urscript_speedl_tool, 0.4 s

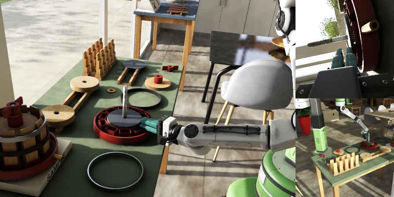R 30 624 991, -81 8 58, 6 100 -5, 10. Base. Camera 692, 3 47 88, 100 -7 0

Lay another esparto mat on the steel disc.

speedl(in_tool([-0.102, -0.085, -0.062, -0.14, -0.08, -0.02]), a=5)
rq_move(120)
set_base([0.000, 0.000, 0.000])
